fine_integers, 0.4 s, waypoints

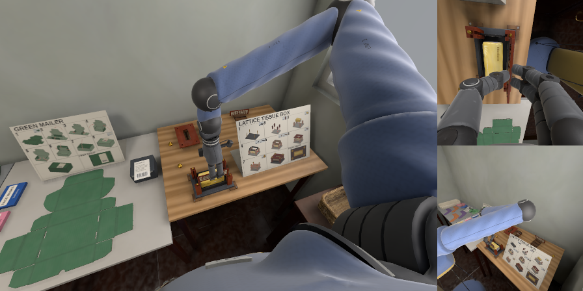R 501 -137 987, -7 0 -100, -100 1 7, 0, tips 0 -11 176, 15 11 177, -15 10 178. Base. Head -19 48. Camera 131 -32 1587, 63 -22 -75, -33 -94 0
50057,-13650,98722,21771,-21934,-787,0,0,-1131,17570,1517,1057,17729,-1517,1013,17768,0,0,0,-3374,8360

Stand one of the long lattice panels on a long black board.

50253,-13716,97173,21747,-21410,-398,0,0,552,16675,1517,-266,17102,-1517,-325,17146,4,1,0,-3370,8358
